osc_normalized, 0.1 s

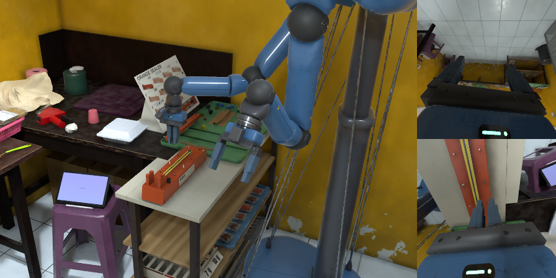R 549 62 153, 2 3 -100, 99 -13 1, 13. L 227 544 339, 23 51 -83, -91 41 0, 94. Base. Camera 44 1523 932, 21 -87 -45, -97 -25 2

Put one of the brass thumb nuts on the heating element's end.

[0.038, -0.132, 0.054, -0.007, 0.000, 0.025, 0.73, 0.000, 0.000, 0.000, 0.000, 0.000, 0.000, -1.00, 0.000, 0.000, 0.000]
